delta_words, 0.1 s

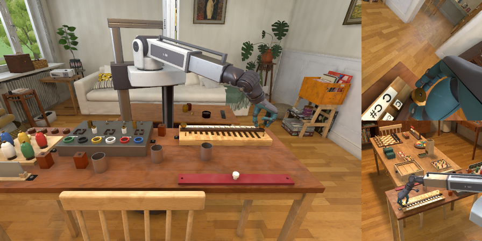R 377 358 714, 0 100 0, 99 0 13, 31, tips 15 23 122, 23 68 123, 6 70 123, -8 31 78, -18 32 70. Base. Camera 426, 1 44 90, 100 -2 0

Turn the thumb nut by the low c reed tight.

R right 0 close 11t500506500i500491499m500495500r500500499l500500500
